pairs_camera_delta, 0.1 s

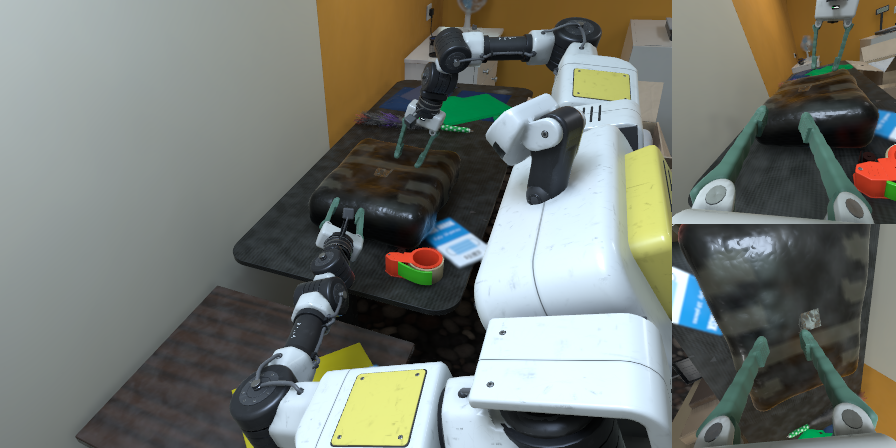R 212 -195 1380, -21 71 68, -86 -46 22, 50. L 28 -34 1201, 14 -54 83, 91 40 10, 50. Camera 851, -8 -82 -57

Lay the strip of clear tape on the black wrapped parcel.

R: position x=+7 y=-5 z=-9 rotation rx=+1.6 ry=-2.0 rz=+2.6 | L: position x=-1 y=+0 z=+0 rotation rx=+0.0 ry=-0.1 rz=+0.0
